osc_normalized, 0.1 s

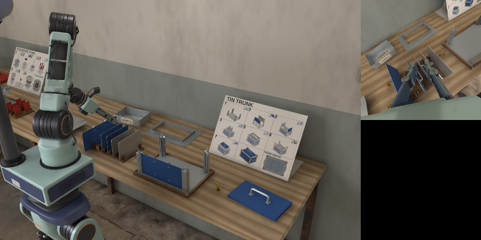R 454 170 190, 64 -27 -72, -38 -92 1, 25. Base. Camera -610 -1033 972, 72 53 -45, 58 -81 -3

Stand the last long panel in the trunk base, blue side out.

[0.029, 0.147, -0.014, 0.014, 0.021, 0.111, 0.59, 0.000, 0.000, 0.000]
